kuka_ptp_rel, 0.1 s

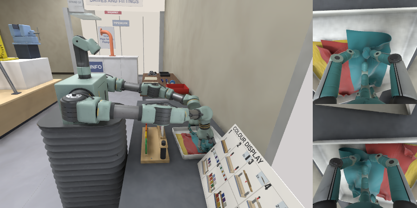R joints 85 4 -103 34 -112 81 41, 705 -103 32, 18 -1 -98, -83 54 -16, 26, tips 0 -21 147, 18 11 147, -18 10 147. L joints 83 0 -97 34 -119 83 39, 702 58 37, 21 -1 -98, 87 46 18, 30, tips 0 23 147, 20 -11 147, -20 -11 147. Torso joints 340. Base. Camera 331 -830 617, 9 93 -37, 100 -9 1

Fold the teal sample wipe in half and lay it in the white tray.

R: GRIP(19.6)
R: SET_thumb({thumb_x 0.0, thumb_y 5.0, thumb_z -0.1})
R: SET_index({index_x -4.3, index_y -2.3, index_z -0.1})
R: SET_middle({middle_x 4.3, middle_y -2.1, middle_z -0.1})
L: GRIP(24.3)
L: SET_thumb({thumb_x 0.0, thumb_y -4.2, thumb_z -0.1})
L: SET_index({index_x -3.9, index_y 1.9, index_z 0.2})
L: SET_middle({middle_x 2.7, middle_y 1.7, middle_z 0.4})
